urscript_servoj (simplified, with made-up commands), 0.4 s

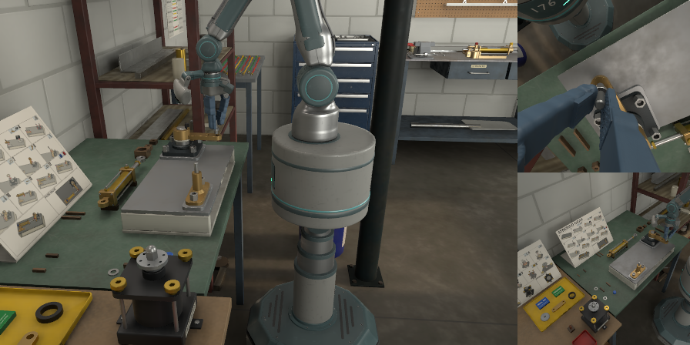R joints -5 7 138 0 35 49, 365 31 995, -1 0 -100, 68 73 -1, 10. Torso joints 207. Base. Camera 56 1380 1441, 11 -91 -41, -99 -12 0
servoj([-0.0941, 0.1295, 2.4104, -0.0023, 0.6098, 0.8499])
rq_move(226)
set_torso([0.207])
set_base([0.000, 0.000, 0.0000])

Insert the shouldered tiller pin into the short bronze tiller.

servoj([-0.0963, 0.1433, 2.4223, -0.0007, 0.5842, 0.8503])
rq_move(255)
